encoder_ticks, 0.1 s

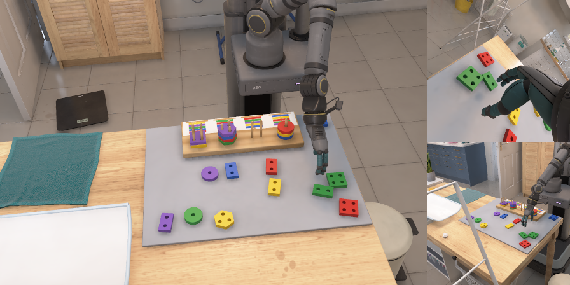R joints -50 40 -47 109 74 15 -46, 550 76 826, 0 0 -100, 100 -5 0, 64, tips 12 1 104, 18 78 106, 3 78 106. Torso joints 492. Base. Camera 1427 -249 1813, -71 3 -70, 9 99 -5
1483,2500,1515,3288,2885,2217,1526,64,12,1,104,18,78,106,3,78,106,492,0,0,2048

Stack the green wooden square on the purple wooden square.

1447,2589,1502,3206,2854,2240,1641,66,12,0,104,18,79,105,3,78,105,492,0,0,2048
